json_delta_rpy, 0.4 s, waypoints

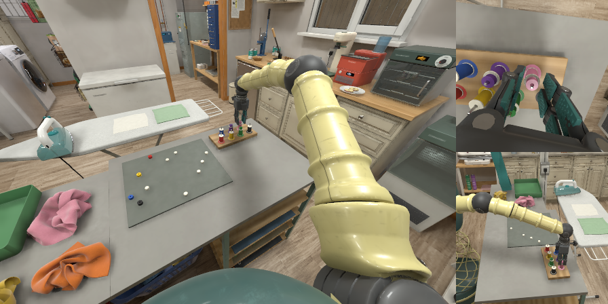R 976 -452 91, 1 0 -100, -5 -100 0, 34. Base. Camera 130 -32 625, 71 -28 -65, -37 -93 0

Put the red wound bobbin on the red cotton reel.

{"arm": {"position": {"x": -3.6, "y": 30.9, "z": 61.2}, "rotation": {"roll": -0.1, "pitch": -0.1, "yaw": 0.0}}}
